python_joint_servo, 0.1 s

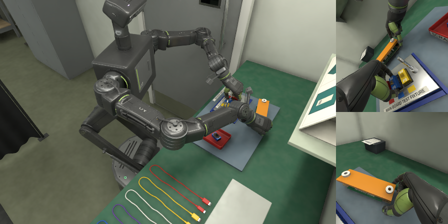R joints 84 21 -92 71 -119 44 -102, 660 -9 45, 5 47 -88, 99 -10 0, 45, tips 15 5 124, 15 88 126, 6 44 74, -10 40 66, -22 39 59. L joints 80 42 -85 111 46 -71 53, 527 125 51, 10 10 -99, -94 33 -7, 22, tips 15 -20 125, 15 -70 125, 6 -45 63, -10 -42 56, -22 -42 51. Torso joints 339. Base. Camera 490 -731 804, -25 65 -72, 95 32 -4
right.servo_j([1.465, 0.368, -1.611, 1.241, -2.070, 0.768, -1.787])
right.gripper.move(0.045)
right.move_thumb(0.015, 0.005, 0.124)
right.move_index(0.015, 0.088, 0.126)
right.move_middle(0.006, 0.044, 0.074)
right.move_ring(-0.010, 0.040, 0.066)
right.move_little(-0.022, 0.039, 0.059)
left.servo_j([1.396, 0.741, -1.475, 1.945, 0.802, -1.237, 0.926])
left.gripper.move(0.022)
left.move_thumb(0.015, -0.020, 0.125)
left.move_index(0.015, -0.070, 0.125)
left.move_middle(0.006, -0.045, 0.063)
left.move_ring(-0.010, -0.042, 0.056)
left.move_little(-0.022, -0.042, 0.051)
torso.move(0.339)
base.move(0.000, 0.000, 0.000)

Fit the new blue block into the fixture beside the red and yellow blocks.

right.servo_j([1.465, 0.368, -1.612, 1.240, -2.071, 0.767, -1.787])
right.move_middle(0.006, 0.043, 0.073)
right.move_ring(-0.010, 0.040, 0.065)
right.move_little(-0.021, 0.039, 0.060)
left.servo_j([1.407, 0.722, -1.488, 1.937, 0.803, -1.273, 0.914])
left.gripper.move(0.007)
left.move_thumb(0.015, -0.035, 0.122)
left.move_index(0.017, -0.056, 0.122)
left.move_middle(0.006, -0.044, 0.063)
left.move_ring(-0.011, -0.042, 0.057)
left.move_little(-0.021, -0.042, 0.051)
